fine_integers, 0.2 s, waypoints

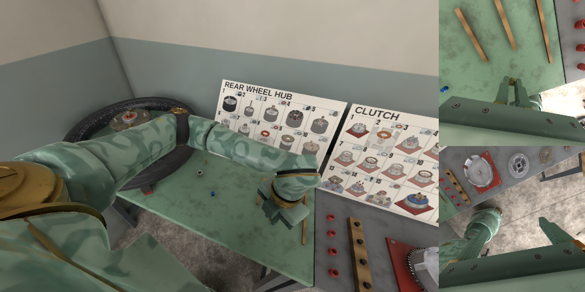R 313 -477 341, 1 1 -100, 1 -100 -1, 110. L 387 32 64, 0 -1 -100, -40 -92 1, 13. Base. Head 35 45. Camera 151 47 530, 58 41 -71, 57 -82 0
31344,-47678,34098,-31348,-105,-143,11000,38724,3165,6382,30675,-6384,33,1324,0,0,0,6097,7846

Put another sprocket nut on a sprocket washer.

31343,-47702,34096,-31359,-105,-141,11000,38330,9182,7941,31388,-825,-51,727,-1,-5,0,6069,7856
